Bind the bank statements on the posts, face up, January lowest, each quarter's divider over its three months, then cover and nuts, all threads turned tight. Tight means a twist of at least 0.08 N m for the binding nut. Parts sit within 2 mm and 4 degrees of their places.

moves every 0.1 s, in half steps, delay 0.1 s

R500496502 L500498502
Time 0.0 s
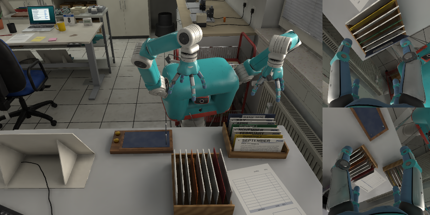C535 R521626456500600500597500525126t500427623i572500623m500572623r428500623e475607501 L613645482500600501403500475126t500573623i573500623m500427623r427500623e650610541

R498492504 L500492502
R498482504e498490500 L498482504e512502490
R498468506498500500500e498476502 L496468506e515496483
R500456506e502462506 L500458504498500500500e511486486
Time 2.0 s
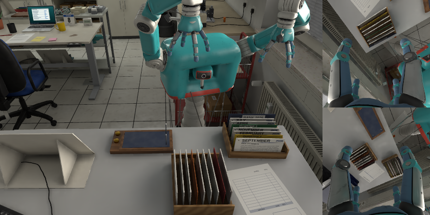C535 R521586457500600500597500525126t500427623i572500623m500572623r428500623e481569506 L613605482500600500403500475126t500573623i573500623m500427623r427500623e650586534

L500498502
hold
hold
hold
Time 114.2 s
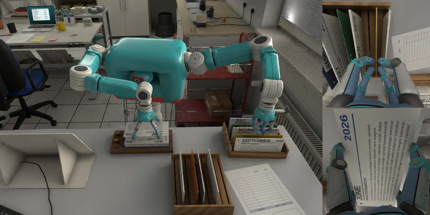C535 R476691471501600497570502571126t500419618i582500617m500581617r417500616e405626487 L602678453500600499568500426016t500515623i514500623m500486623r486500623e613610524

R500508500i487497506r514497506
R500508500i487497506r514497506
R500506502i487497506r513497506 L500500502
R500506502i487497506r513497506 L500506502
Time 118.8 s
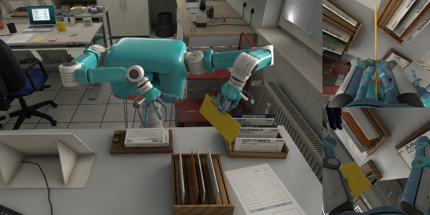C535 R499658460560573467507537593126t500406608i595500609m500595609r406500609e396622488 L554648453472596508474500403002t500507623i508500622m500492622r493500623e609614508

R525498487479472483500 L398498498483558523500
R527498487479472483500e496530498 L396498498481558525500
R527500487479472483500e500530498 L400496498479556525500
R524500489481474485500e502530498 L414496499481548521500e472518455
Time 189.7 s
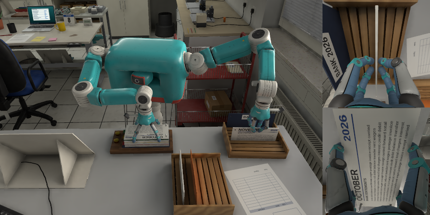C535 R476696472501600498570501572126t500419617i582500617m500581617r417500616e405647488 L603685466500600500567500426018t500515623i515500623m500484623r484500623e612605533

Ri483497507r513497506
Rt500509505i487498506m500493504r510498505 Lt500497500i497500500m500503500r504500500
R500494502t500503502i495499503m500497502r504499502 Lt500496500i495500500m500504500r505500500
R500492502t500500499i501500500m500501500r499500500 Lt500495500m500504500r505500500
R500492500t500499499i502500499m500501499r498500499 Lt500495500i495500500m500505500r506500500
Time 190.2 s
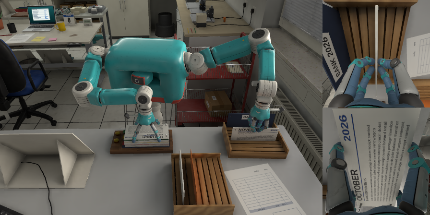C535 R476696472501600498570501572126t500417617i583500617m500583617r416500616e405647488 L603685466500600500567500426013t500512623i512500623m500486623r488500624e612605533

R500490500t500498498i502500498m500503498r497500498 Lt500495500i495500500m500505500r506500500
R500482502t500496497i503500497m500504497r496500497 Lt500501500i500500499m500505500r501500499
R500472502t500489491i511500492m500511492r489500492 Lt500497498i495500497m500504498r505500497
R500454502m500510493r492500494 L500494502t500493496i489500494m500509494r511500493
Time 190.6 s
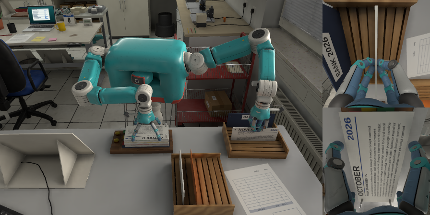C535 R476693472501600498570501572126t500414614i586500615m500586615r412500613e405646487 L603685466500600500567500426008t500511624i511500624m500489624r490500624e612605533

R502434502498498498500t500494495m500507495r495500497 L500486500t500489494i485500492m500513491r516500491
R506416500494492496500i503500498m500503498r498500499 L500464500i485500492m500514492r516500491
R512406496492488492500i501500499e502426496 L500440502
R518406495488482488500e494424500 L500416504m500512493
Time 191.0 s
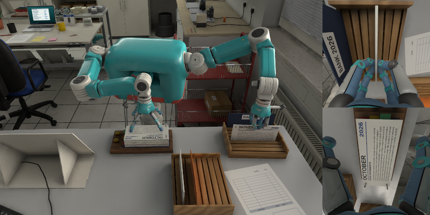C535 R477678471503600495567502574126t500406607i595500609m500594609r405500609e405639487 L603680465500600500567500426005t500509623i509500623m500491622r492500623e612604534

R524410493481476487500 L500398502e497488518
R526428491479472485500 L498392502500502500500e498496512
R528452489479472483500 L494402502502506502500
R527472487477472483500 L478422497502514504500
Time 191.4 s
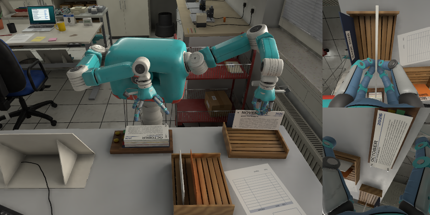C535 R482661469516597483553506585126t500406607i594500609m500595609r405500609e405626487 L603659465500600500566500425005t500509623i509500623m500491622r492500623e611602537

R527488487477470483500 L458446494502526508500
R527498487479470483500 L433470489500540512500
R525500487479472483500 L411488486501552516500
R526498489479472483500 L401496486499560518500
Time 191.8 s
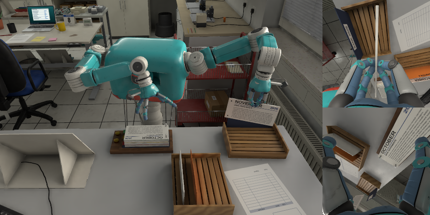C535 R489659465533590473534516593126t500406607i594500609m500595609r405500609e402627487 L591649464493600502546505412005t500509623i509500623m500491622r492500623e612603534

R528500489479472483500 L397498484497562520500
R528500489479472483500 L395496484495562520500
R527500487477472483500 L393498482493562520500
R527498487477470483500 L395498482489562522500
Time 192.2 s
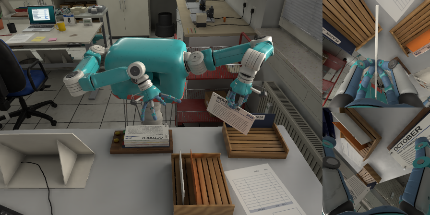C535 R495659462550580467516528595126t500406607i594500609m500595609r405500609e399633487 L568649460480598506500506400005t500509623i509500623m500491622r492500623e612609522

R527498487479470483500 L395498484487562525500
R527498487479472481500 L395496484485560525500
R527500487479472481500 L395498484485560523500e473528429
R527500487479472483500 L397498484483558523500
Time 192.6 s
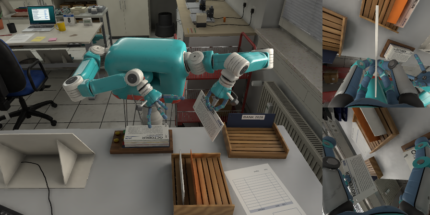C535 R501658459565569468502541591126t500406607i594500609m500595609r405500609e397639487 L547649457468594509460495409005t500509623i509500623m500491622r492500623e609616507

R527500487479472483500 L397496484479556525500
R526498489479474485500 L409498486481550523500
R522498491481476487500 L424498489483540519500i487501493r514501492
R516498493488484490500 L448496492487526515500i487501493r514501492
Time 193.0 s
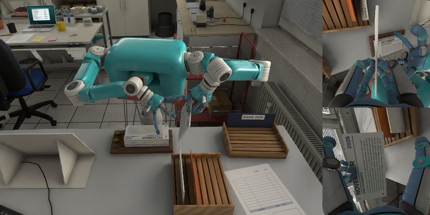C535 R507658456580554474488557581126t500406607i594500609m500595609r405500609e397646488 L522649454456589513426472438005t500509623i509500623m500491622r492500623e601623491

R510498498494490494500 L470496497492516508500i487501493r514501492
R504496502496494496500 L488498500i486501492r514501491
L498498502498502502500i486501492r514501491
R500498502 Li487501493r514501492
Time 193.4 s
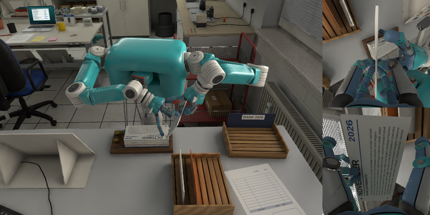C535 R509658455584549477485562577126t500406607i594500609m500595609r405500609e398649488 L516649453452587513422465448005t500509623i509500623m500491622r492500623e597626486

Li487501492r514501492
L500496502i487501492r514501492
Li487501492r514501492
R508502502500502498500t500508507i492500505m500492505r507500504 Li487502493r514502492
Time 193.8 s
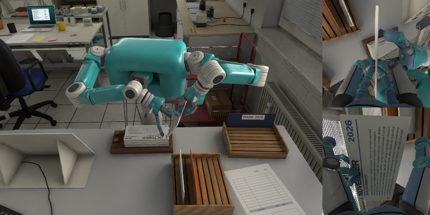C535 R509659455584549477485562577126t500406607i594500609m500595609r405500609e397649488 L516649453452587513422464448005t500509623i509500622m500491622r492500623e597626487

R522512501502504494500t500513510i488500508m500488508r511500507 Li487502493r514502492
R526514501502504494500i488500508m500488508r511500507 Li487502493r514502492
R516506501t500511508i488500508m500488508r510500507 Li487502493r514502492
Rt500497498m500488507r499500499 Li486502492r514502492
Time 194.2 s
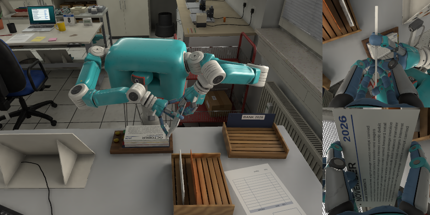C535 R513661454585546475489562578126t500416616i584500616m500584616r413500614e400651489 L516649453452587513422465448005t500509623i509500623m500491622r492500623e597626487

Rt500501500i498500501m500499501r503500502 Li486502492m500513492r514502492
R502500502500500500500t500505503i493500503m500496502r510500505 Li486502492r514502492
Rt500512506i489500504m500492503r517500508 Li486502492r514502492
Rt500512506i487499506m500488505r518499509 Li486502492r514502492
Ri488499505r516499507 Li486502492r514502492
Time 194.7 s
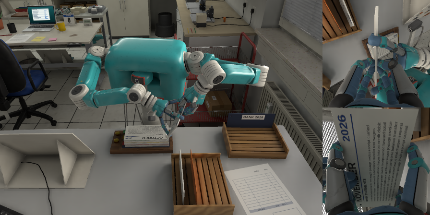C535 R513661454586545475490562578126t500417617i581500618m500581618r416500615e401652489 L516649453452587513422465448005t500509623i509500623m500491622r492500623e597626487

Rt500509504i487499505r515499507 Li486502492r514502492
Ri487499506r515499507 Li486502492r514502492
Ri488499505r514499506 Li486502492r514502492
Ri488499505r514499507 Lt500495497i492501496m500507496r508501496
L502492502t500499500i499500500m500501500r501500500
Rt500509505i488499505r514499507 L502488500t500501500i501500500m500499500r499500500
Ri488499505r515499507 L502488500t500503500i502500500m500498500r497500500
Ri488498505r515499507 L504486500t500504499i503500499m500497499r496500499
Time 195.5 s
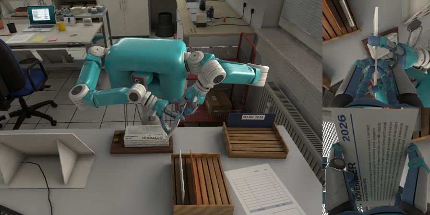C535 R513661454586545475490562578126t500417616i581500618m500580618r415500615e401652489 L517648453452587513422465448009t500510623i512500624m500488624r490500624e597626487

Ri488498505m499490504r515498507 L510478500t500504500i502500499m500498499
R498498504502502502500i488498505m499490504r515498507 L512474498500494500500i501500499m500498499r497500500
R492496506504506506500t500510504i488498505m499490504r514498507 L510480494500484502500i501500499m500499499r497500500
R484494509510514510500i488498505m499489504r514498506 L508488488500470504500t500501500i501500500
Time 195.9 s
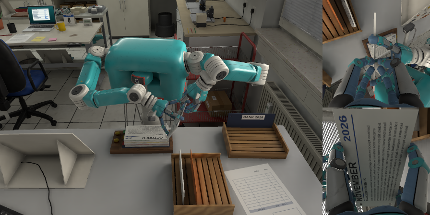C535 R513661455585547475490561579126t500417617i581500618m500581618r416500616e401652489 L518644452451586511424464446015t500514623i514500623m500485622r487500623e597624487

R473494515519526515500i487498505r514498506 L503494484502456506500t500501500m500500501
R463492520527534521500i487498506m499489505r514498507 L499496480502446508500
R455492522531540525500i487498506m499489505r514498507e498450492 L497498476502440510500i501500500
R451494524535544529500i487498506r514498507e504448494 L497498474504436510500t500501500
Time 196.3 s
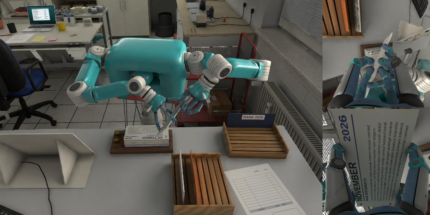C535 R506661458572561468501546589126t500418617i581500618m500581618r416500616e399647488 L519643447446584494449462423017t500515623i515500623m500485623r485500623e601622492

R451494526537544531500i487498506r514498507e512452496 L497498474504436510500
R453496526535544529500i487498506r514498507e516458497 L497498476506438510500
R453500524535544529500i486498505r514498506e518460497 L497498474508438512500
R451510524535544529500i486498505r514498506 L495496474508436512500
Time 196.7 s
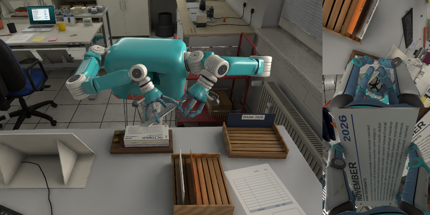C535 R495661463545583468525523594126t500418617i581500618m500580618r416500616e401637487 L518644440448581472494464407018t500516623i516500623m500485623r485500623e603620495

R451528524537544529500i487498505r514498506 L495496474510436510500
R453542522535544529500i487498506r514498506 L495496474510436510500
R453560522535542529500i487498506r513498506 L495498472512436510500
R457570520533538527500i487498506m500490505r513498506 L495496472514438509500
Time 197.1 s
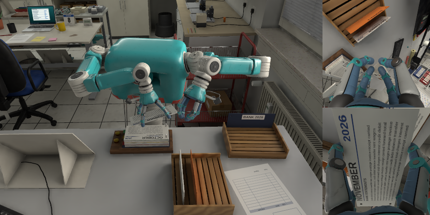C535 R485668468521596480549507587126t500418617i581500617m500581618r416500616e404633486 L517644434458580457536471411018t500516623i516500623m500485623r485500623e600619492

R465572515527532521500i486498506r513498506 L495496472514438509500
R474562511519522515500t500509505i486498506r513498506 L495496474514438511500e467490467
R486546507510512508500i486498506r513498506 L495496474516438511500
R494530504504506504500i487498506r513498506 L495496472518438509500
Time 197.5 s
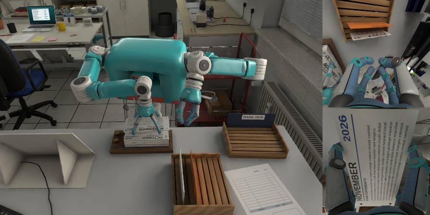C535 R476684472502600499568500573126t500418617i581500618m500581618r416500616e405640487 L516644428474583450574484435018t500516623i516500623m500485623r485500623e593618485

R498516502i487498506r513498506 L495498472520438509500
Ri487498506r513498506 L497498470520438511500
Ri487497505r513498506 L497498472520440511500
Ri486497505r513498506 L495508472522440511500
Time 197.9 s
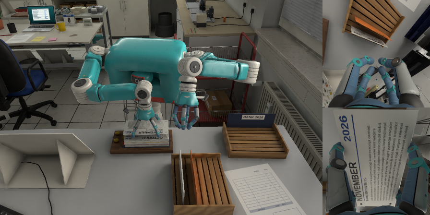C535 R475689472500600501570499571126t500418617i581500618m500581618r416500616e405643487 L515644420492590457598499480018t500516623i516500623m500485623r485500623e582616477

Ri486497505r513498506 L495526472524442509500
Ri487497506r513498506 L495548470524442509500
Ri487497506r512497506 L497570468524442511500
Ri487497506r512497506 L497572474522450509500
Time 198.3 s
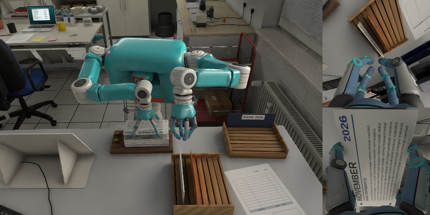C535 R475688472501600500570499571126t500418617i581500618m500581618r417500616e405642487 L514652414502596473596505526018t500516623i516500623m500485623r485500623e571618470

Ri486497506r512497506 L497552484514468505500
Ri486497506r513497506 L498532492508480504500
Ri486497506r513497506 L500524494506486504500
Ri486497506r513497506 L496522492506488502500e475554487
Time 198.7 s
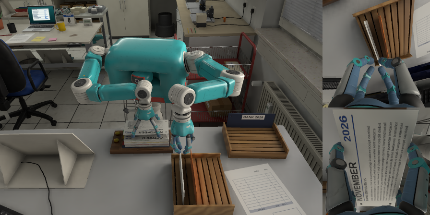C535 R475688472501600500570499571126t500418617i581500618m500581618r416500616e405642487 L514664411503599485587505548018t500516623i516500623m500485623r485500623e565624467

Rt500510504i486497505m500490504r512497505 L498524492508486502500e465590485
Ri486497505r512497505 L502528494508482504500e468580489
Ri487497505r512497505 L504534490510480504500e464568495
Ri487497506r512497506 L499542486512474506500e450562494
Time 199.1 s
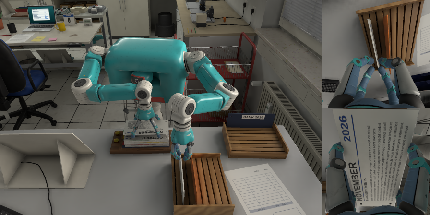C535 R475689472501600501570499571126t500418617i581500618m500581618r417500616e405643487 L514670408502600491581504559018t500516623i516500623m500485623r485500623e559638464

Ri487497506r512497506 L498546488514474503500e452550498
Ri486497506r512497506 L500530494510484502500e468528499
Ri486497506r512497506 L500510498504492500500e484512501
Ri486497506r512497506
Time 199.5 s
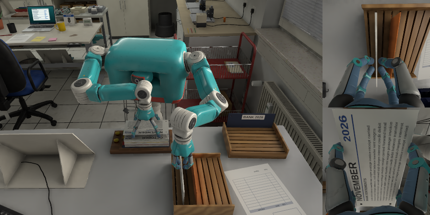C535 R475688472501600501570499571126t500418617i581500618m500581618r416500616e405642487 L514678406500600500571500571018t500516623i516500623m500485623r485500623e550648464

Ri486497506r512497506
Ri486497506r513497506
Ri486497506r512497506
Ri486497506r512497506
Ri486497506r512497506
R500498500i486497506r512497506 L500498502
R500502498i486497506r512497506 L500500500
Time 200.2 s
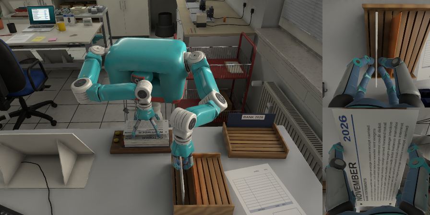C535 R475688472501600500570499571126t500418617i581500618m500581618r416500616e405642487 L513678406501600500570499571018t500516623i516500623m500485623r485500623e549649464

R500502498t500510505i486497506r512497506 L502504498
R500500500i486497506r512497506 L502506498
Ri486497506m500491504r512497506 L500508500
R500500502i486497506r512497506 L500508500
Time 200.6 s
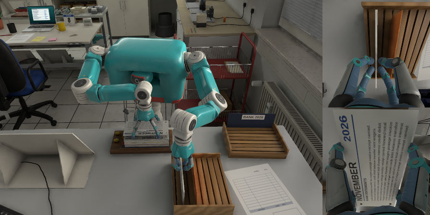C535 R475689471501600501570499571126t500418617i581500618m500581618r416500616e405643487 L514680406501600500570499571018t500516623i516500623m500485623r485500623e549649464

R500502502i486497506r512497505 L500508500
R500504502i486497506r512497505 L500508500
R500506502i485497506r512497505 L500508502
R500506502i485497506r511497505 L500508502
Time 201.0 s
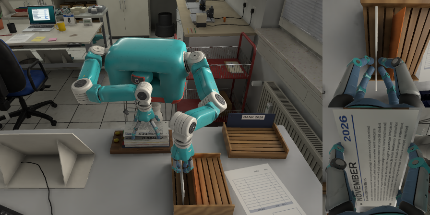C535 R475690471501600500570499571126t500418617i581500618m500581618r417500616e405643487 L513682405501600500570499571018t500516623i516500623m500485623r485500623e549650464

R500506502i485497506r511497505 L502508502
R500506502i486497506r511497505 L500508502
R500506502i486497506r511497505 L500508502
R500506502i486497506r511497505 L500504502
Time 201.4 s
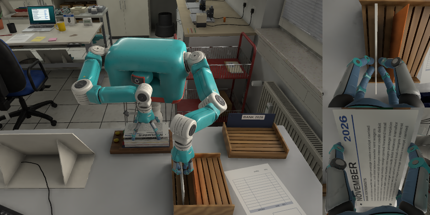C535 R475692471501600500570499571126t500418617i581500618m500581618r417500616e405644487 L514684405501600500570499571018t500516623i516500623m500485623r485500623e549651464

R500508502i485497506r511497506 L500502502
R502508502i485497506r511497505
R502506502i485497506r511497505
R500502500i485497506r511497505
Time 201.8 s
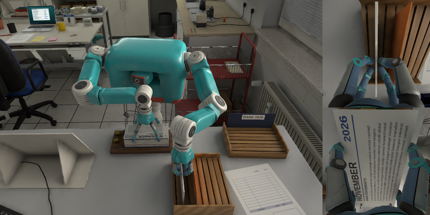C535 R475694471501600500570499571126t500418617i581500618m500581618r416500616e405646487 L514686405501600500570499571018t500516623i516500623m500485623r485500623e549652464

Ri485497506r511497505
Ri485497506r511497505
Ri485497506r511497505
R500496502t500506503i491498504m500494503r506498504 Lt500496500i496500500m500505500r504500500
R500494502t500501501i499500501m500499501r501500501
R500492502t500499499i501500499m500501499r499500499 Lt500496500i496500500m500506499r504500500
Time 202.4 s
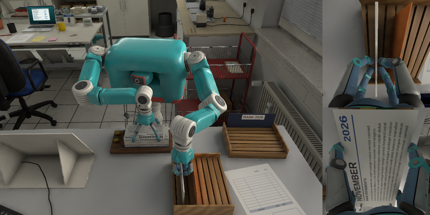C535 R475695471500600501570499571126t500418617i581500618m500581618r416500616e405646487 L514686405501600500570499571016t500515623i515500623m500486623r485500623e549652464

R500490502500500500500t500498498i502500498m500502498r498500498 Lt500496500i495500500m500506499r505500500
R500486502t500497498i503500498m500503498r497500498 Lt500496500i495500500m500502500
R500480502t500493495i507500496m500507495r493500496 Lt500501500i495500500m500500499r499500500
R500466502t500490492i512500493m500511493r489500493 L500496502t500498499i497500498m500505498r504500498
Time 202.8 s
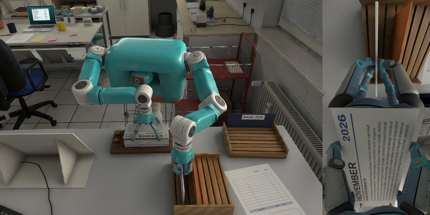C535 R475693471500600501570499571126t500415615i584500616m500584616r413500614e405645487 L514686405501600500570499571008t500511623i511500624m500490624r489500624e549652464

R502446502i509500494r493500496 L500490500t500494497i492500495m500511495r510500495
R502426502498496498500t500496497m500506496r497500498 L502476502t500489495i487500492m500515492r515500492
R502408500496492496500t500499499i502500498m500503498e498432496 L500454502t500490494i486500492m500515491r515500491
R502400500492490494500e494426498 L500430502
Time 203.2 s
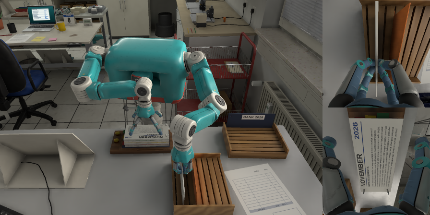C535 R476683471501600500569499572126t500405608i594500610m500593610r404500608e405639487 L514684405501600501570499571005t500510623i509500623m500491623r490500623e549651464

R502402500488486490500 L500406502
R504412500486482489500 L500392504500502500500r514500492e500418494
R504432498486480489500 L500390504e504404500
R504454498486480489500 L502404506500506502500e502416502
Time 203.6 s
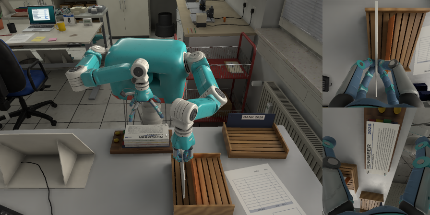C535 R476662470508599492561502579126t500405608i594500609m500595609r405500609e403625487 L513666405501600500571499571004t500509622i508500623m500492623r491500623e548639462

R504474496486480489500 L500430512500518504500e508444504
R504484496483478487500 L501452516500532506500e518462505
R506490498483478487500 L503474524500546508500e534472507
R504490496483480487500 L503488530498556508500e548480510
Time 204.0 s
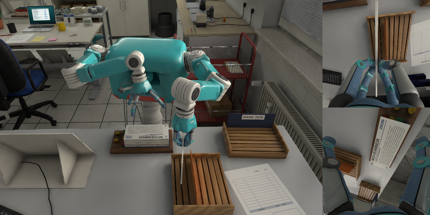C535 R477655469517597483550506586126t500405608i594500609m500595609r405500609e399623487 L514651407499600501577501563004t500509622i508500623m500492623r491500623e550625463

R504490496483480487500e486506501 L503494532498562510500e549480514
R504490498486480489500e478516501 L503498532498564510500e547478516
R504488498485480487500 L501498532496564510500e545476518
R504488496483480487500 L501496532494562512500e541478516
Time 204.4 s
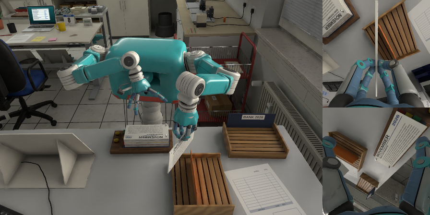C535 R479653468531592475535514593126t500405608i594500609m500595609r405500609e394626488 L514649414492600502598508519004t500509622i508500623m500492623r491500623e561620466

R504490496484480489500 L503496532494562512500e537492515
R506490498486478489500 L503496532494562512500
R504490496485478487500 L503498532492564512500
R504490496483480487500 L501496532490564512500
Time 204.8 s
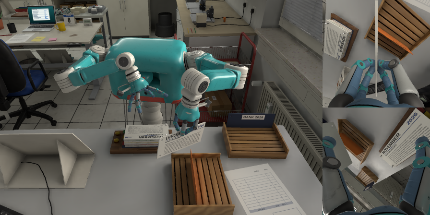C535 R480651467544585470522523595126t500405608i594500609m500595609r405500609e389629488 L515649420484599504594516471004t500509622i508500623m500492623r491500623e569618469

R504490496483480487500 L501496532490562512500
R504488496483480487500 L503498532488562512500
R504488496483480487500 L503498532488562512500
R506490498486480489500 L503496532486562513500
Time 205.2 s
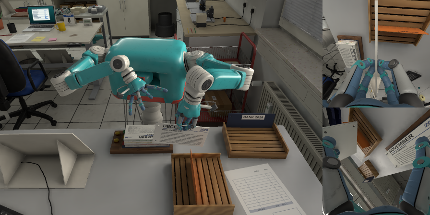C535 R481649465557576467510533594126t500405608i594500609m500595609r405500609e384634489 L515649427477597506568520430004t500509622i508500623m500492623r491500623e576621472

R504490496486480489500 L503498532485560515500
R504490496483480487500 L501498534485560515500
R504490496483478487500 L501496532484560513500
R504490496485478487500 L503496532483560515500
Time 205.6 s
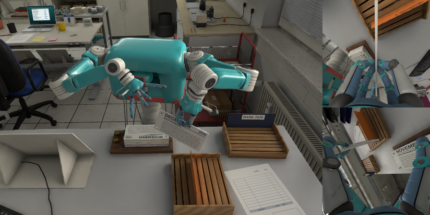C535 R482647464568566468499544590126t500405608i594500609m500595609r405500609e380639490 L515649434470595508527516405004t500509622i508500623m500492623r491500623e582624475

R506490496485480487500 L503498532481560515500
R508490496486480489500 L503498532481560515500
R508494494486482489500 L501496532479560515500
R518500493488484490500 L501498532479558517500
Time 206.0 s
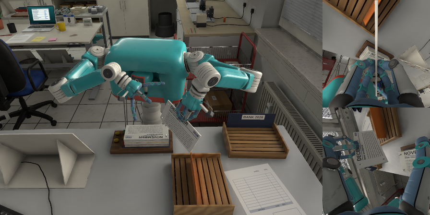C535 R483645463579556473489555583126t500405608i594500609m500595609r405500609e378644492 L516649441463592510481503402004t500509622i508500623m500492623r491500623e587627478

R536512493492488492500 L503498532477558517500
R554524488494492496500 L503498532475556515500
R569536483 L503498532477554515500
R577540481 L503498528479550515500
